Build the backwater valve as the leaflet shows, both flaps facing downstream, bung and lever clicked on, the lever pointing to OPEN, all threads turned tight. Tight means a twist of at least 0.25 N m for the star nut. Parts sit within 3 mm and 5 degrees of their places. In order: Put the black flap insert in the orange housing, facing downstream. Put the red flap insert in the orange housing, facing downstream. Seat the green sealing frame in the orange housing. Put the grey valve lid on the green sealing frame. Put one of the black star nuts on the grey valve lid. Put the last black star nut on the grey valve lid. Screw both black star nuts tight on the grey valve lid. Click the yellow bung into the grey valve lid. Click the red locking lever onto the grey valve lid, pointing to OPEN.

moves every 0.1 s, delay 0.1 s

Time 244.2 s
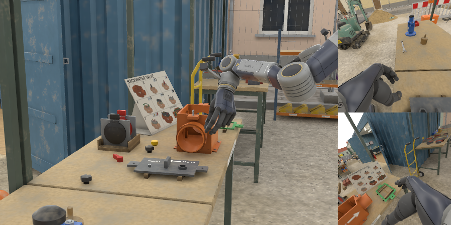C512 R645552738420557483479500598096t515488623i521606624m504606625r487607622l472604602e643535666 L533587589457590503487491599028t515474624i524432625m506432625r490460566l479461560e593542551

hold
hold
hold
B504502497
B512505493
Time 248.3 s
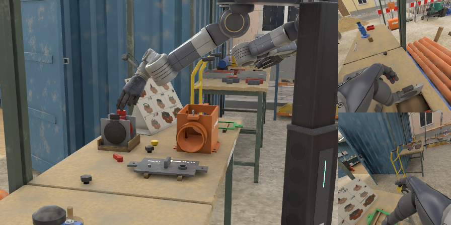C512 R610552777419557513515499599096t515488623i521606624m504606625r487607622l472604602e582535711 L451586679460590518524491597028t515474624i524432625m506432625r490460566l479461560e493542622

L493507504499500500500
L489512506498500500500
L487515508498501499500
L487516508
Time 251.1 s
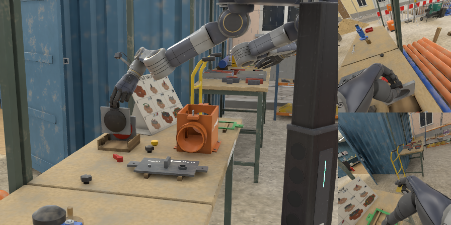C512 R610552777419557513515499599096t515488623i521606624m504606625r487607622l472604602e582535711 L443584683461591517524493597007t515465624i524443625m506442625r490459558l478459553e491538629

hold
Lr500499499
hold
hold
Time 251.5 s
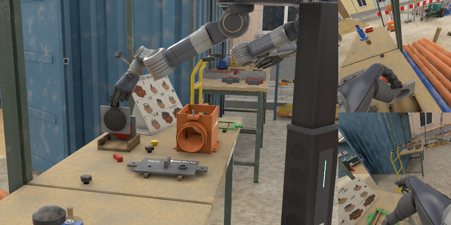C512 R610552777419557513515499599096t515488623i521606624m504606625r487607622l472604602e582535711 L443584683461591516524493597007t515465624i523443625m506443625r490458556l478459551e491537629

hold
L499502501
L498502502
hold
hold
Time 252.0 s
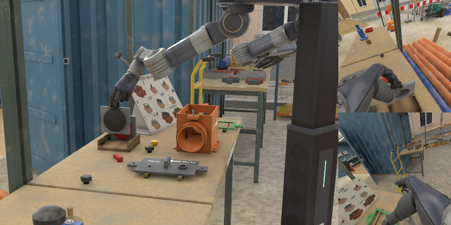C512 R610552777419557513515499599096t515488623i521606624m504606625r487607622l472604602e582535711 L443584683461591516524493597007t515465624i523443625m506443625r490458556l478459551e491538629

hold
L501496500500503500500
L502489500499506500500
L504478500499511500500
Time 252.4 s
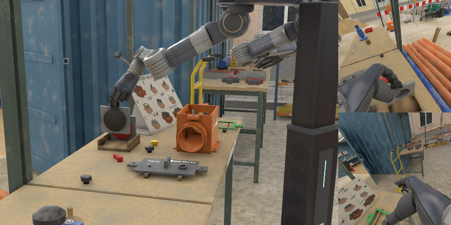C512 R610552777419557513515499599096t515488623i521606624m504606625r487607622l472604602e582535711 L443583683461591517526493596007t515465624i523443625m506443625r490458556l478459551e491537628

L507468501500517500500e492489479
L509461500500521500500e491485475
L509459500499523500500e492484474
L510462500499524501500e493484474
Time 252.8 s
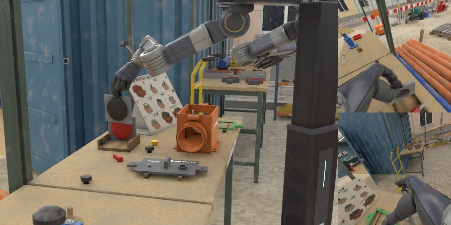C512 R610552777419557513515499599096t515488623i521606624m504606625r487607622l472604602e582535711 L447567683467591527552494585007t515465624i523443625m506443625r490458556l478459551e487531617

L510467501500524501500e495486474
L510473501500524500500e498488475
L510479501499524500500e500491475
L510486501499524500500e502494474
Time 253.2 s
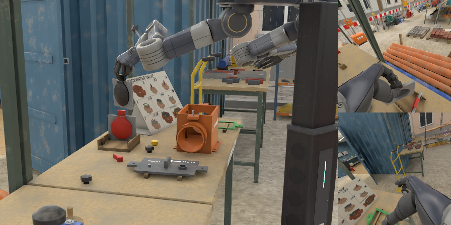C512 R610552777419557513515499599096t515488623i521606624m504606625r487607622l472604602e582535711 L452555684477591535577495564007t515465624i523443625m506443625r490458556l478459551e486527609

L510491501500524500500e505497473
L511493501500524500500e507499473
L512495502500524500500t501483494i499509497r499499500e508500474
L512497502500524500500e509501475
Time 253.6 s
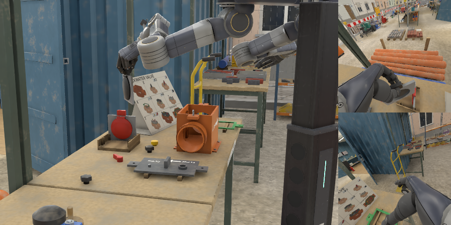C512 R610552777419557513515499599096t515488623i521606624m504606625r487607622l472604602e582535711 L457549684491591540595496531007t515465624i523443625m506443625r490458556l478459551e487525597

L512497501500524501500e510501476
L512497501500524501500e510501477
L513497502500524500500e509500480
L513497502500524500500e509501483
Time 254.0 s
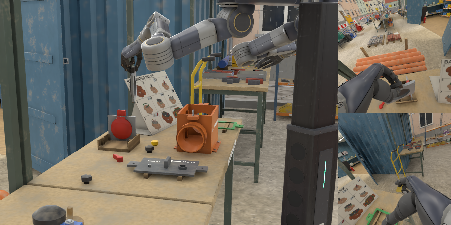C512 R610552777419557513515499599096t515488623i521606624m504606625r487607622l472604602e582535711 L464548684505591541600497494007t515465624i524443625m506442625r490457556l478459551e491525587

L514497503501525500500e509501485
L515497503501525500500e508501487
L515497502500524500500e505500491
L515497502500524500500e504501493
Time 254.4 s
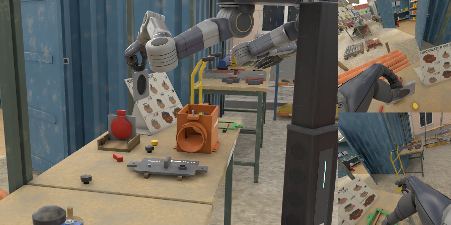C512 R610552777419557513515499599096t515488623i521606624m504606625r487607622l472604602e582535711 L471546685520591537591497458007t515465624i524443625m506442625r490457556l478459551e495525581

L516498503500524501500e502501497
L518498503500524501500e501501500
L519498503500524500500e499501502
L520498503500524500500e498502505
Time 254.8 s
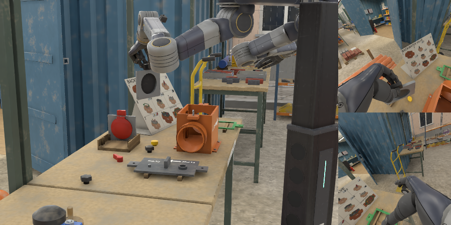C512 R610552777419557513515499599096t515488623i521606624m504606625r487607622l472604602e582535711 L479545685531591527569498428007t515465624i524443625m506442625r490457556l478459551e495526580

L521499504501524500500e497503507
L524499504501525500500e496502509
L526499504500525500500e494501511
L529500504500524500500e494502512
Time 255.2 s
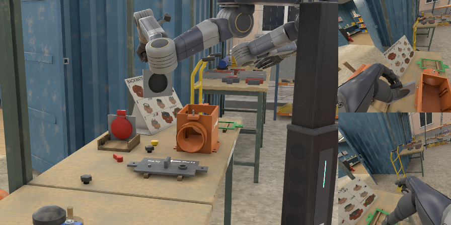C512 R610552777419557513515499599096t515488623i521606624m504606625r487607622l472604602e581535711 L489544685539591515538499407007t515465624i524443625m506442625r490457556l478459551e494526583

L533501504500524500500e494502513
L539503504500523499500e495504514
L544506504500522499500e496506515
L548509504500519500500e497506514
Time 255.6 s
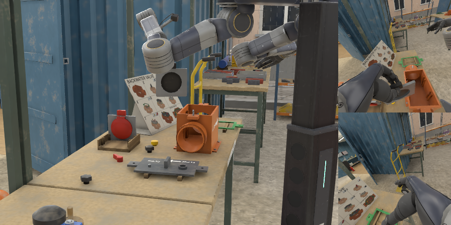C512 R610552777419557513515499599096t515488623i521606624m504606625r487607622l472604602e582535711 L505544686542591500502499400007t515465624i524443625m506442625r490457556l478459551e491527590

L550511504500516500500e498507513
L545512504500511499500e500509511
L535512503500506499500e502509507
L522509502e502506503
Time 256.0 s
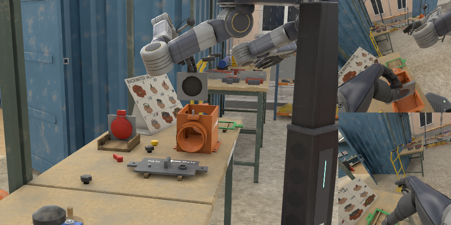C512 R610552777419557513515499599096t515488623i521606624m504606625r487607622l472604602e582535711 L526548687541591490477499403007t515465624i524443625m506442625r490457556l478459551e490531596

L511506501
L504503501
hold
hold
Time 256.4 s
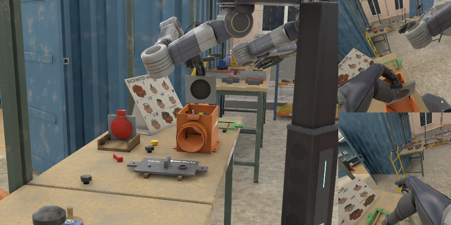C512 R610552777419557513515499599096t515488623i521606624m504606625r487607622l472604602e581535711 L533551687541591489475500403007t515465624i524443625m506442625r490457556l478459551e490532597

L499500501
B505502500
B511505500
B512505500
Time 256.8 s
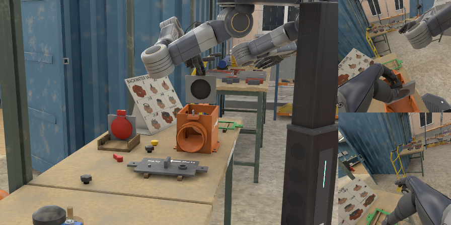C512 R610552777419557513515499599096t515488623i521606624m504606625r487607622l472604602e581535711 L533551687541591489475500403007t515465624i524443625m506442625r490457556l478459551e490533598

hold
hold
hold
hold
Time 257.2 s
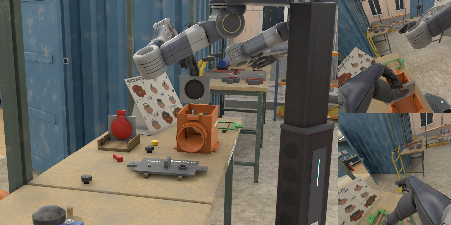C512 R604552780419558513515500599096t515488623i521606624m504606625r487607622l472604602e578535713 L527552690542590489475500403007t515465624i524443625m506442625r490457556l478459551e487532600

hold
hold
hold
hold
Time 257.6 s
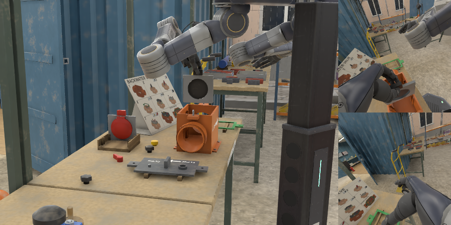C512 R606552779419557513515499599096t515488623i521606624m504606625r487607622l472604602e578535713 L530551689541591489475500403007t515465624i524443625m506442625r490457556l478459551e487532599

L501500502500501500500
hold
L501500501500499500500
hold
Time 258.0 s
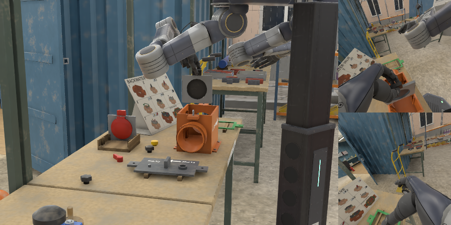C512 R606552779419557513515499599096t515488623i521606624m504606625r487607622l472604602e578535713 L529551689541591489474500403007t515465624i524443625m506442625r490457556l478459551e487532600

hold
hold
hold
L501504501
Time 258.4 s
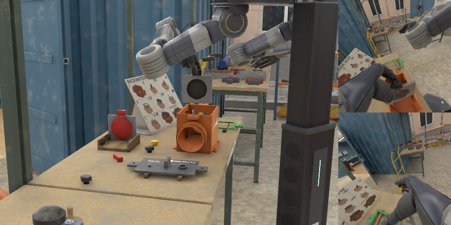C512 R606552779419557513515499599096t515488623i521606624m504606625r487607622l472604602e578535713 L529551689541591490476500403007t515465624i524443625m506442625r490457556l478459551e487533599

L501509500
L500513500500499500500
L500515499500498500500
L501515499
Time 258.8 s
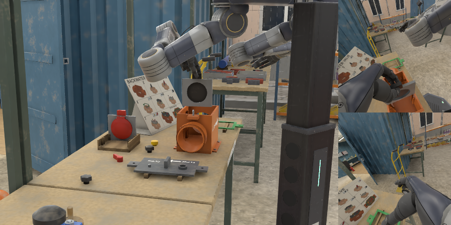C512 R606552779419557513515499599096t515488623i521606624m504606625r487607622l472604602e578535713 L529555689541590490476500403007t515465624i524443625m506442625r490457556l478459551e489535598

L501515500
L500515501t502484494i498510496m500509495
L500516502500500501500
L500515502e505504496
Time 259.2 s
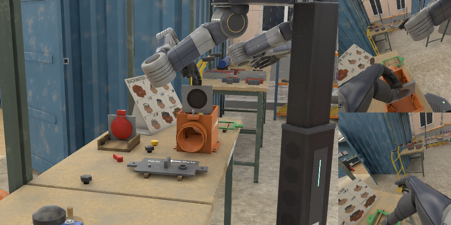C512 R606552779419557513515499599096t515488623i521606624m504606625r487607622l472604602e578535713 L529562688541591490477500403007t515465624i524443625m506443625r490457556l478459551e492539595

L500514502e504503496
L500511501
L500507501
hold
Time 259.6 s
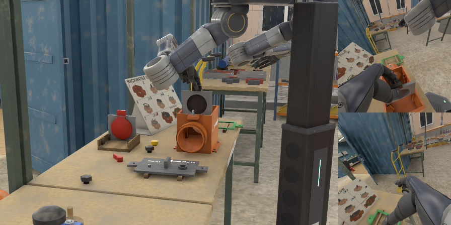C512 R606552779419557513515499599096t515488623i521606624m504606625r487607622l472604602e578535713 L529568688541591490477500403007t515465624i524443625m507443625r490457556l478459551e494541594

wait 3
L501500502
L501499502
L501499502
hold
L501500502
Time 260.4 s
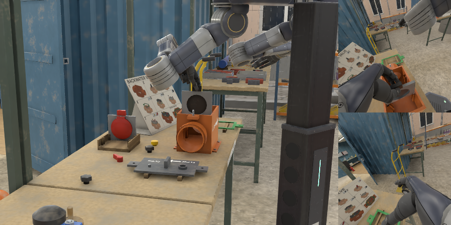C512 R606552779419557513515499599096t515488623i521606624m504606625r487607622l472604602e578535713 L530568688541591490477500403007t515465624i524443625m507443625r490457556l478459551e494541594

hold
hold
L500503502
L501507502
L501513501499499500500
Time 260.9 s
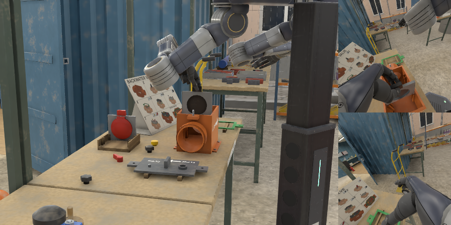C512 R606552779419557513515499599096t515488623i521606624m504606625r487607622l472604602e578535713 L530569688541591490477500403007t515465624i524443625m507443625r490457556l478459551e494541594

L501518501
L501522501499500500500
L501525502499500500500t503483494i498509497m499508496
L501528502e508508496
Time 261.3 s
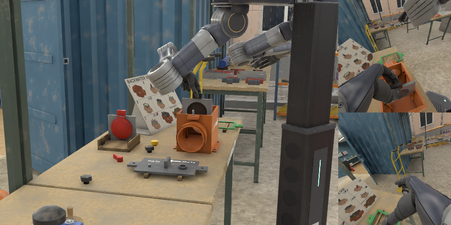C512 R606552779419557513515499599096t515488623i521606624m504606625r487607622l472604602e578535713 L530577688541591489478499403007t515465624i524443625m507443625r490457556l478459551e497545594

L500529501e508507495
L500528501
L501525501
L500521501
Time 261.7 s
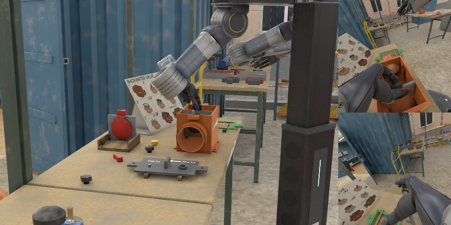C512 R606552779419557513515499599096t515488623i521606624m504606625r487607622l472604602e578535713 L530590688541590489478499403007t515465624i523443625m506443625r490457556l478459551e501548593

L500515502
L500510501
L500505501t502487496i499507497m500506497
L500502502t501496499i500502499m500502499
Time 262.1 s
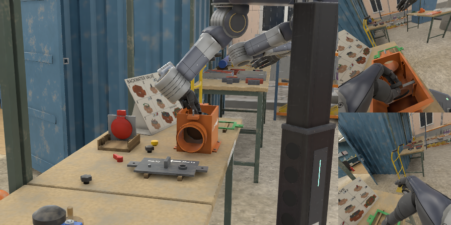C512 R606552779419557513515499599096t515488623i521606624m504606625r487607622l472604602e578535713 L530596688541591489478499403007t515465624i523443625m506443625r490457556l478459551e503551592

Lt500501500i500499500m500499500
Lt500502500i500498500m500498500
Lt500503500i500497500m500497500
Lt500504500i500496500m500496500
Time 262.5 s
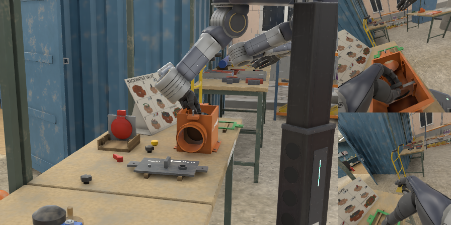C512 R606552779419557513515499599096t515488623i521606624m504606625r487607622l472604602e578535713 L530596688541591489478499403011t515467624i524441625m507441625r490457556l478459551e503551592

Lt500507500i500491500m500492500r500502503l500500503
Lm500493500r501503504l500501503
Lr500502506l501502506
L501501501r500500504l501501503
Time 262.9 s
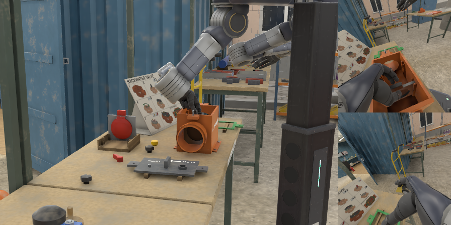C512 R606552779419557513515499599096t515488623i521606624m504606625r487607622l472604602e578535713 L530596688541591489478499403026t515474624i524433625m507433625r490460559l478459554e503551592

Lr500500503l500500503
L500497502r500500502l500500502
L498493502r500500502
L496487502500498500500r500500502
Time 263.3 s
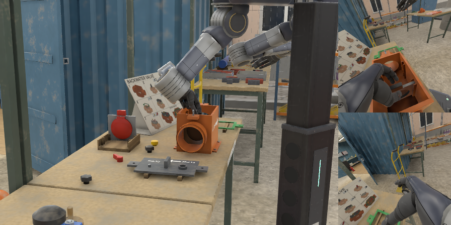C512 R606552779419557513515499599096t515488623i521606624m504606625r487607622l472604602e578535713 L530595688541591489478499402027t515475624i524432625m507432625r490460564l478460558e503551592

L493482503500495500500r500500502l501500501
L487478503500488500500
L480476503499480500500
L473480504499471500500l500501501e508496482
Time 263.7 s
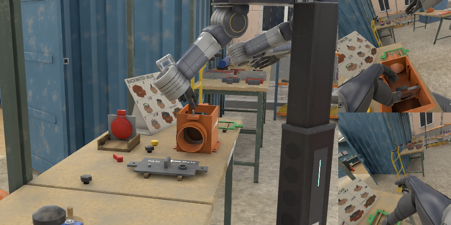C512 R606552779419557513515499599096t515488623i521606624m504606625r487607622l472604602e578535713 L525586689542591495492499400028t515475624i524432625m507432625r490460566l479460559e503549590

L468485504500464500500
L466490505500460500500
L466495506500458500500
L465498506500457500500
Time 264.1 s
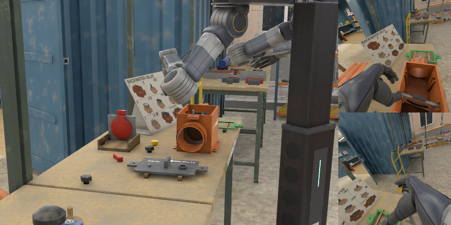C512 R606552779419557513515499599096t515488623i521606624m504606625r487607622l472604602e578535713 L511580691538591518546498411028t515475624i524432625m507432625r490460566l479461560e509550584

L465500506499456500500
L465502506499456500500
L466502507499457500500
L467503507499457500500
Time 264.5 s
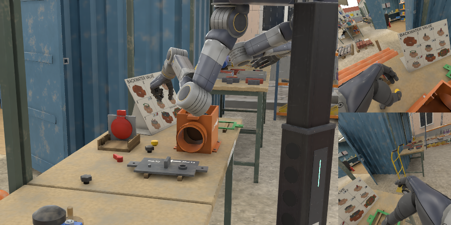C512 R606552779419557513515499599096t515488623i521606624m504606625r487607622l472604602e578535713 L494579694519590538591498459028t515475624i524432625m507432625r490460566l479461560e521562591

L467504507499458500500e498511542
L468505507499458500500e480500541
L468505508499458500500e471493543
L467505509499458500500e469487547
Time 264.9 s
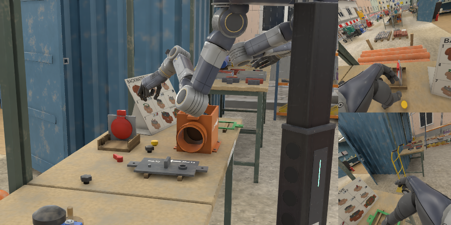C512 R606552779419557513516499599096t515488623i521606624m504606625r487607622l472604602e578535713 L478580696493591542597497522028t515475624i524432625m507432625r490460566l479461560e520568609

R500501502 L466504510500457500500e471482550
L466504511500457501500e476478552
L467506511500458500500e482475553
L471508509500462500500e488475549
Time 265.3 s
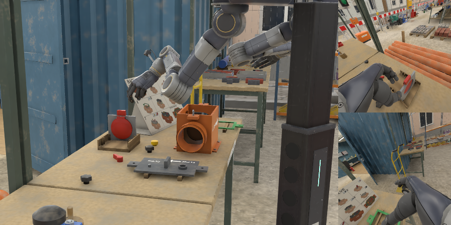C512 R606552779419557513516499599096t515488623i521606624m504606625r487607622l472604602e578535713 L461582700469591528563498577028t515475624i524432625m507432625r490460566l479461560e508560631

L475509507500468500500
L482508505500477500500
L490506503500487500500
L496504501500494500500
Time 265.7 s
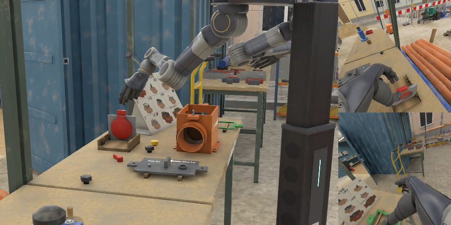C512 R606552779419557513516499599096t515488623i521606624m504606625r487607622l472604602e578535713 L451585702460591513525497597028t515475624i524432625m507432625r490460566l479461560e504550650

hold
hold
hold
hold
L499504501
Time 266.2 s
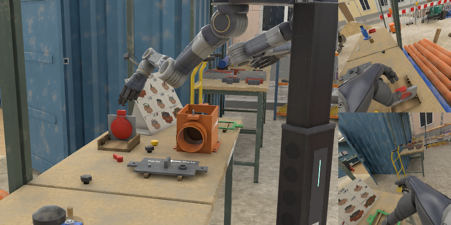C512 R606552779419557513515499599096t515488623i521606624m504606625r487607622l472604602e578535713 L451586702460591512522497598028t515475624i524432625m507432625r490460566l479461560e504549652

L498509501500501500500
L497514502501502500500
L496518502
L496518502501501500500
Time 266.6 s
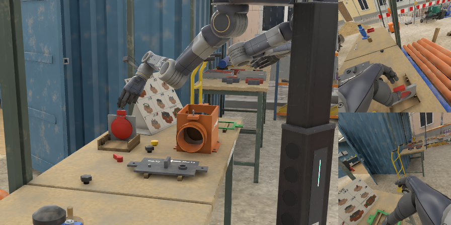C512 R606552779419557513515499599096t515488623i521606624m504606625r487607622l472604602e578535713 L449591702460591513524496597028t515475624i524432625m507432625r490460566l479461560e505549652

L497516502t500496500i500504500m500504500
L498511502
L500506501t500496500i500505500m500504500
L500503501t500496500i500505500m500504500
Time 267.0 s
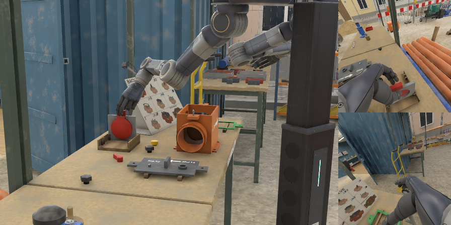C512 R606552779419557513515499599096t515488623i521606624m504606625r487607622l472604602e578535713 L448597702460591514524496597020t515471624i524436625m507436625r490460566l479461560e506550652

Li500505500m500504500
Lt500497500i500505500m500504500
Lt500496500i500505500m500505500
Li500505500m500505500
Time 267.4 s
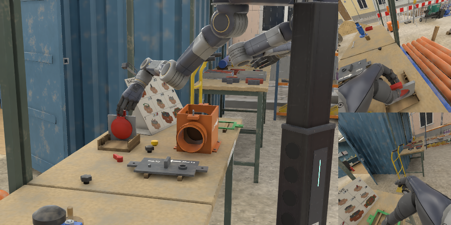C512 R606552779419557513515499599096t515488623i521606624m504606625r487607622l472604602e578535713 L448597702460591514524496597012t515468624i524441625m507440625r490460566l479461560e506550652

Lt500498500i500505500m500505500
Lt500497499i500502499m500501499
Lt501489497i499504498m499503498r500500498l500499498
Lt502482494i498506497m499505497r500500497l501500497
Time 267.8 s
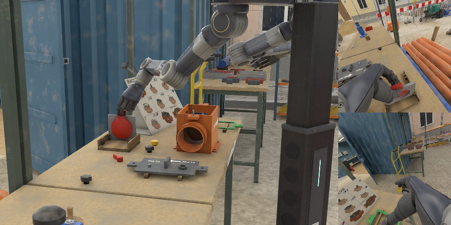C512 R606552779419557513515499599096t515488623i521606624m504606625r487607622l472604602e578535713 L448597702460591514524496597009t515468625i524444626m507443625r490460566l479461560e506550652

Lt502481493i498508496m499507496l501499497
L501498501i498510496m500508496r500500497l501499497
L501495501m500509496r500500497
L501488501i498510497l500500498
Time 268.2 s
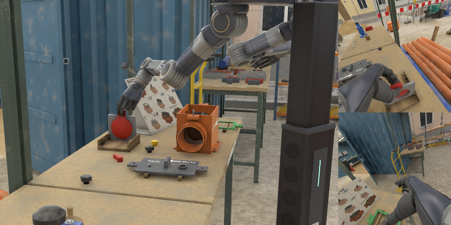C512 R606552779419557513515499599096t515488623i521606624m504606625r487607622l472604602e578535713 L448597702460591514524496597007t515465624i524443625m506443625r490460562l479460556e506550652

L500482501r500500497l500500498
L500478501
L501475501r500499497l500499498
L501480501
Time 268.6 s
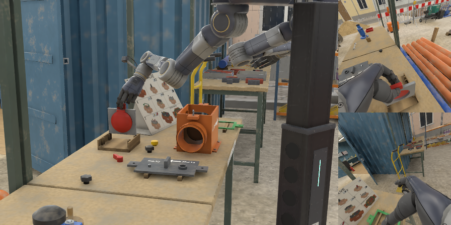C512 R606552779419557513515499599096t515488623i521606624m504606625r487607622l472604602e578535713 L448588702460591514524495597007t515465624i524444625m507443625r490460559l479460554e505549652

L501487501e494495499
L501494501r500499498l500499498
hold
L501500501
